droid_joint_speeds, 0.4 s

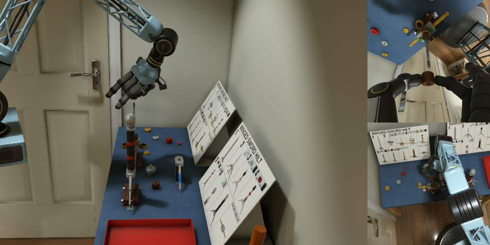R joints -18 27 -33 105 35 82 127, 598 40 301, -31 44 -85, -90 -43 10, 25, tips 0 -27 158, 30 95 176, 0 22 160, -30 100 175. Torso joints 448. Camera 113 -1361 791, 42 82 -37, 90 -44 4

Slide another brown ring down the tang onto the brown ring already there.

[0.02, -0.01, 0.00, 0.02, 0.00, -0.01, -0.03, 0.94, 0.000, 0.000, 0.000, 0.000, 0.000, 0.000, 0.000, 0.000, 0.000, 0.000, 0.000, 0.000, 0.000]
